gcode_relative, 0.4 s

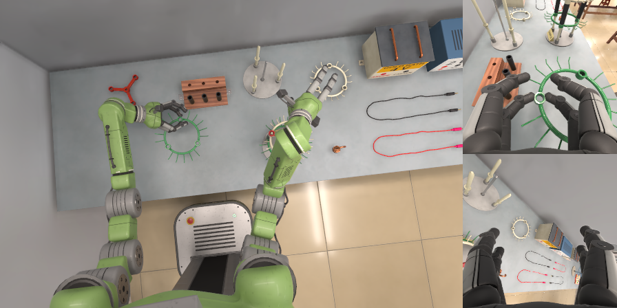R 562 -417 396, 66 -42 -62, 34 -57 75, 126, tips 18 -74 147, 18 74 147, -18 74 147, -18 -74 147. L 582 13 148, -5 -80 -59, -100 4 3, 32, tips 18 24 147, 18 -24 147, -18 -15 144, -18 16 145. Base. Camera 295 -164 1345, 11 1 -99, -12 -99 -2

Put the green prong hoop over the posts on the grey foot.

T1 G91 G1 X0.3 Y-0.1 Z-0.2
T2 G91 G1 X43.8 Y-31.9 Z72.7 A-0.2 B1.6 C7.5 S31.9
